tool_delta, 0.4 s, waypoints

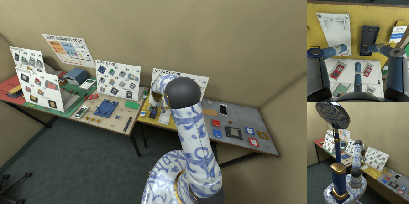R 33 659 476, 4 99 11, -73 -5 69, 58, tips 0 -38 141, 31 18 139, -31 18 139. Base. Camera 725, 0 77 64, 100 0 0

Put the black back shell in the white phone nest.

R506535530498499504502t500500499i501501500m499501500
